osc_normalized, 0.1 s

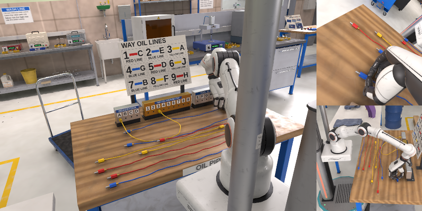R 605 -410 1, 18 -6 -98, -98 6 -19, 0, tips 24 56 155, 26 77 157, 9 62 105, -14 57 94, -30 55 84. Base. Camera -311 472 590, 82 -41 -41, -47 -88 -6

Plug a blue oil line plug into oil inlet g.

[-0.002, -0.001, 0.005, 0.000, 0.000, 0.000, 1.00, 0.003, 0.000, -0.010, 0.001, -0.002, -0.009, 0.000, 0.000, 0.000, 0.000, 0.000, -0.006, 0.000, 0.000, 0.000, 0.000, 0.000, 0.000]
